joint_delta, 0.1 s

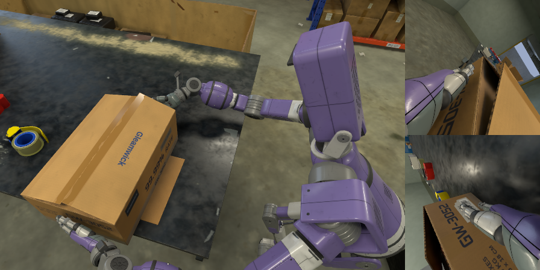R joints 84 27 -24 60 98 -54 86, 736 -136 986, 29 91 31, 61 7 -79, 48, tips 69 87 87, 35 144 95, 7 157 98, -23 146 96. L joints 82 45 -27 62 105 -43 41, 724 300 992, 35 -93 -12, -90 -37 22, 24, tips 56 -104 74, 26 -140 101, 3 -146 109, -18 -145 97. Torso joints 345. Camera 333 515 1703, 17 -63 -76, -96 -28 2

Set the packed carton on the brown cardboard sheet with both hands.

R498516515496514482489501t500500500i500502498m499501499r500503496 L508502513473513473474504t501500500i501497497m501494495r500501501
